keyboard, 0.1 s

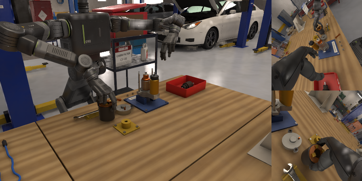R -148 435 853, 0 100 0, 85 0 -52, 68, tips 15 5 125, 24 88 125, 6 88 125, -10 41 57, -21 41 53. L 178 280 1182, 0 100 0, 52 0 85, 66, tips 15 -6 124, 24 -87 125, 6 -87 126, -10 -40 66, -21 -39 60. Base. Camera 1312, -1 39 92, 100 2 0

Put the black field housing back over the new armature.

R> r19 x15 little 0 1 -2
